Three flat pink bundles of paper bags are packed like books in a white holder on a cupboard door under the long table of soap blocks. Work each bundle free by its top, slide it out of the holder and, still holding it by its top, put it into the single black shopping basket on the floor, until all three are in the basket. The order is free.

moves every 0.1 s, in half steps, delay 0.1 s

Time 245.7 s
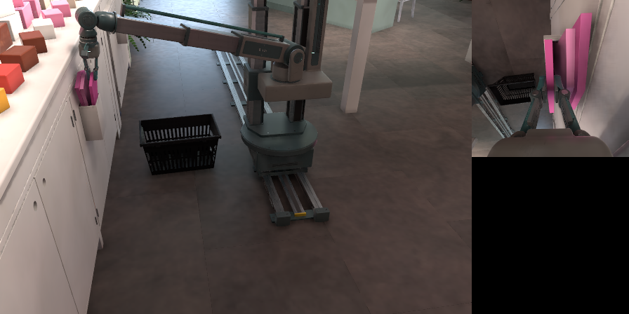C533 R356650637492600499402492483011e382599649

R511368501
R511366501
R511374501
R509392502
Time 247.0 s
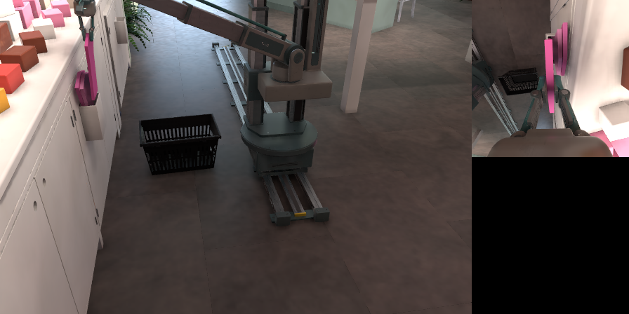C533 R360615638492600499402492483011e386569650

R579528542501512502500
R576550561501522504500
R569568578504530505500
R555582588504534505500
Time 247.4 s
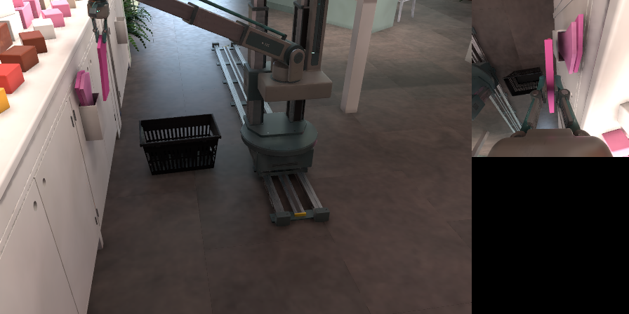C533 R373620645490600500401490492011e399576657

R548590594504536505500
R545592595504538505500
R543592596506538505500
R542590594506538505500
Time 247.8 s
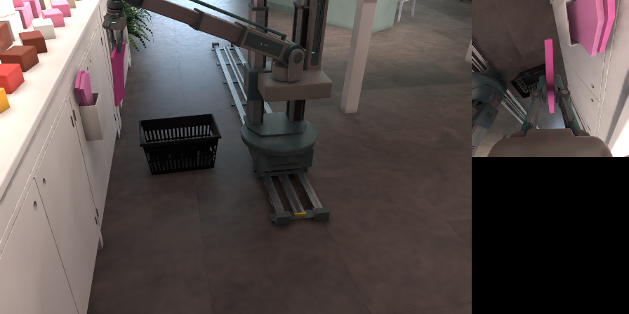C533 R381635661488599505402487513011e410591670

R543590596506538507500
R543590596504538507500
R545590595504538507500
R542592594504538505500
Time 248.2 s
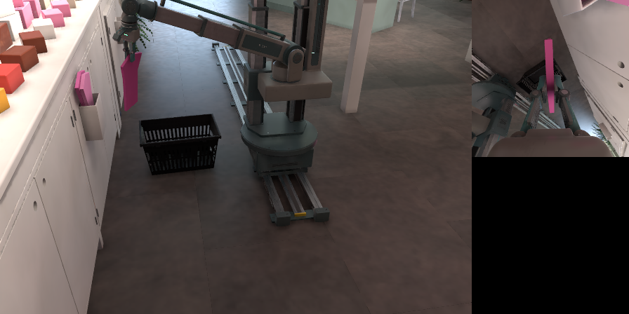C533 R389651677486598510407483534011e419606682

R543590596504538505500
R544590593504538507500
R545590595506538507500
R545590595506538507500
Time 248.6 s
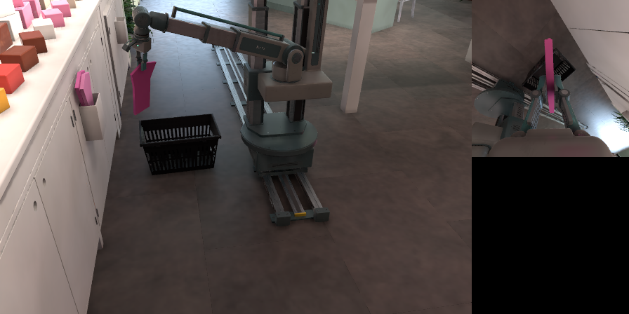C533 R396666693485598516418479553011e428620694

R543590596506538505500
R545590595504538505500
R544590593504538505500
R545592595504538507500
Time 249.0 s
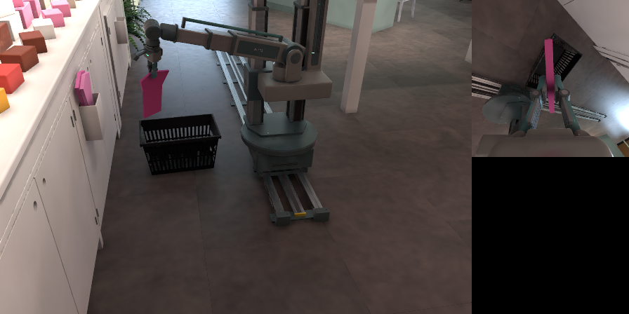C533 R404682709486597521433475570011e435635706

R544590593504538507500
R544592593506536507500
R541596590506536505500
R539600584504534505500
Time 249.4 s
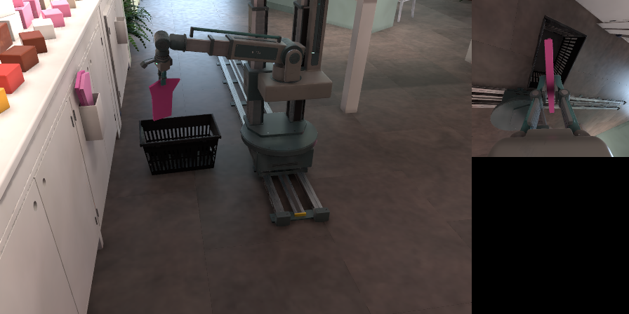C533 R410696723488596526448471581011e441645715

R536606579504532505500
R533612571504528505500
R531616564503526503500
R526620555503522503500
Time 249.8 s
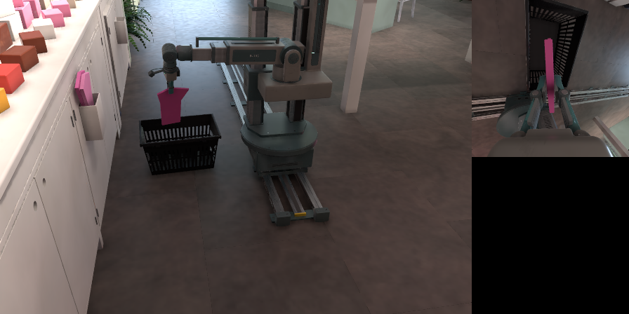C533 R417714737490595530465468588011e447661724

R522624548503518503500
R518630539503514503500
R515632529501512502500
R509634518
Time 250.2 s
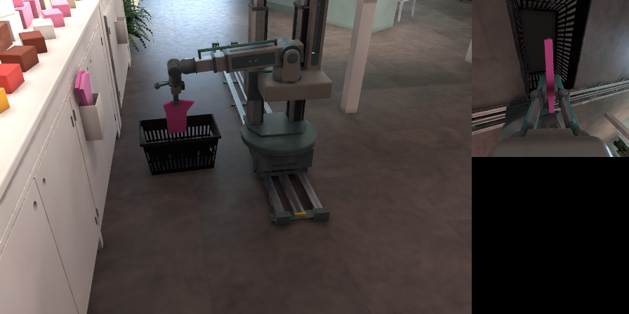C533 R421738746492594533477466591011e450684731

R506634513500506500500
R504630505
R502622501
R502602499
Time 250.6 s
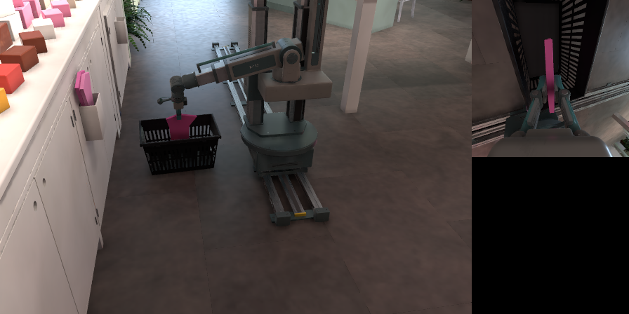C533 R422758748493594534480466592011e450698732

R500580500
R500548500
R500524500
hold
